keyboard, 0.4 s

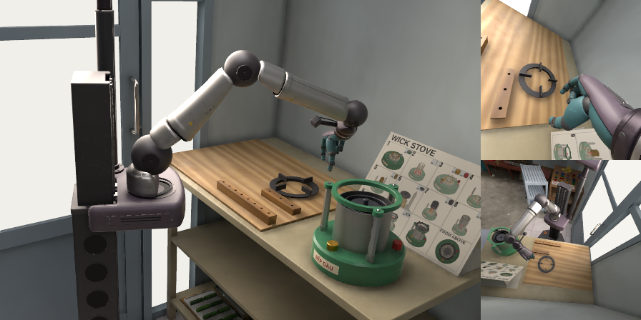R 316 604 1550, -2 100 6, -14 -6 99, 39, tips 15 10 125, 15 84 125, 6 44 74, -10 40 66, -22 39 60. Base. Camera 776, 2 37 93, 100 -6 0

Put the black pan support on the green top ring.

> a28 f62 w53 i2 q18
